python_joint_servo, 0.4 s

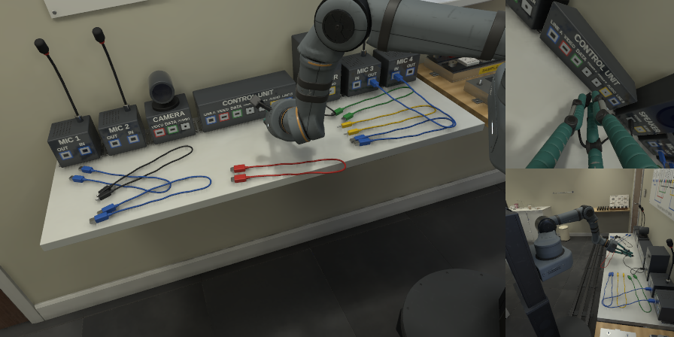R joints -67 75 77 92 65 -65 98, 657 -103 817, 58 -68 -45, 29 -34 89, 15. Torso joints 763. Base. Camera 268 745 1389, 38 -68 -63, -91 -40 -11
arm.servo_j([-1.174, 1.301, 1.345, 1.599, 1.129, -1.132, 1.719])
arm.gripper.move(0.015)
torso.move(0.763)
base.move(0.000, 0.000, 0.000)

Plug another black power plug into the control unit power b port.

arm.servo_j([-1.137, 1.273, 1.349, 1.570, 1.141, -1.103, 1.690])
arm.gripper.move(0.006)
